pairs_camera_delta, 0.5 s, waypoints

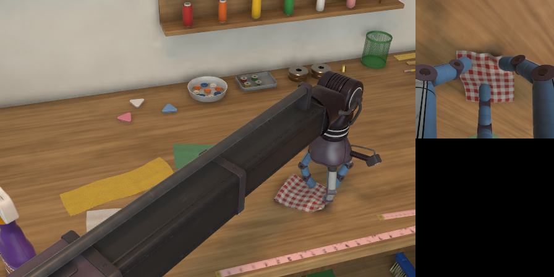R 259 107 1074, 4 79 61, -89 31 -34, 42, tips 0 -28 146, 25 15 146, -25 14 146. Camera 1580, 0 -80 -60

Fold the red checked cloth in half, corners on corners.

position x=+0 y=+0 z=+0 rotation rx=-0.6 ry=-0.9 rz=+2.1 grip=+1 thumb thumb_x=+0 thumb_y=-1 thumb_z=+0 index index_x=-1 index_y=+0 index_z=+1 middle middle_x=+1 middle_y=-1 middle_z=+1
